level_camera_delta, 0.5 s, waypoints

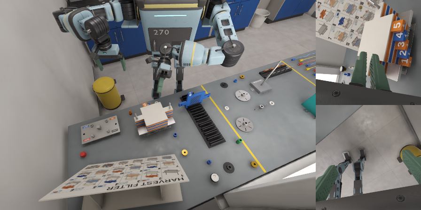R -249 486 580, 0 100 0, -100 0 5, 110. L -12 547 472, -20 46 -87, -20 85 49, 8. Base. Camera 726, -3 82 57, 100 4 0

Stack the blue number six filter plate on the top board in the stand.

R500500500500500500500 L545474509536503517501 B500500500
